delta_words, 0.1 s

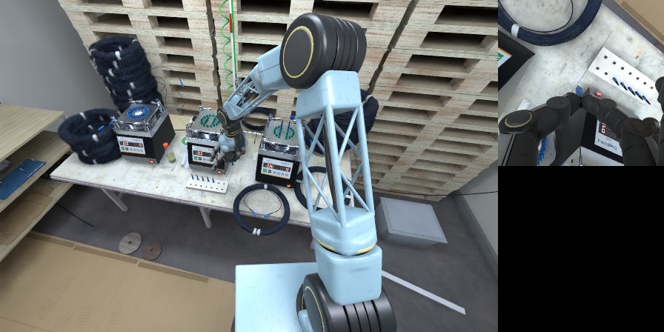R -84 742 679, -5 100 6, -95 -3 -32, 0, tips 0 -12 175, 30 99 175, 0 9 178, -30 97 176. Base. Head -2 50. Camera 990, 0 76 65, 100 0 0

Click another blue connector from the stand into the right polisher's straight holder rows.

R right 36 up 45 near 6 tipaway 1 tipleft 1t500510496i500500500m500484492r500500500 B500500500
